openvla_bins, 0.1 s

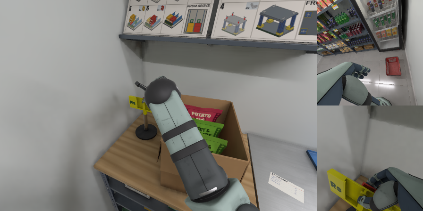R -82 -33 811, -54 59 60, 35 -49 80, 20, tips 13 20 105, 18 53 106, 3 53 106, -10 52 103. L -433 280 -219, -30 67 68, -29 -74 60, 81, tips 13 10 103, 18 -89 104, 3 -89 105, -11 -90 102. Base. Head -47 33. Camera 1576, 0 -84 -54

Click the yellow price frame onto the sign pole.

129 126 127 128 128 128 66 128 128 128 128 128 128 128 128 128 128 128 128 128 128 128 128 128 128 255 128 128 128 128 128 128 128 128 128 128 128 128 128 128 128 128 128
